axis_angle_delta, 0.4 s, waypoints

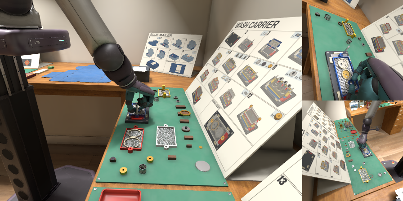R 523 -25 906, 0 0 -100, 53 84 0, 3, tips 17 33 106, 19 59 108, 7 44 67, -10 42 60, -22 41 54. Base. Camera 690 -547 1186, -21 89 -39, 97 24 3

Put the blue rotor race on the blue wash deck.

position: -0.1 -0.1 -0.2; rotation: 0.02 -0.94 -0.34 0.1; gripper: 0.0; thumb: 0.0 0.3 -0.2; index: 0.0 -0.3 -0.1; middle: 0.0 0.0 0.0; ring: 0.0 0.0 0.0; little: 0.1 -0.1 -0.1
base: 0.0 0.0 0.0
